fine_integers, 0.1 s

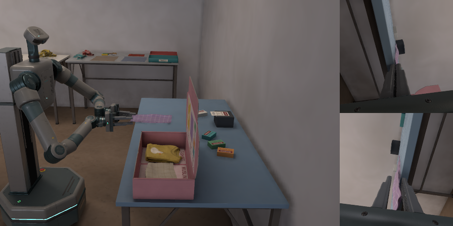R 665 -55 11, 99 17 0, 0 0 -100, 26. L 674 70 4, 98 -18 0, 0 -1 100, 2. Base. Camera 885 -1914 752, 2 94 -34, 100 -1 3
66478,-5493,1079,-12820,10808,-10880,2581,67366,7033,381,12970,10699,10767,223,0,0,0

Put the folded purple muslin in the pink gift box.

66459,-5177,1076,-12820,10809,-10882,2581,67365,7037,378,12969,10698,10766,0,0,-2,0
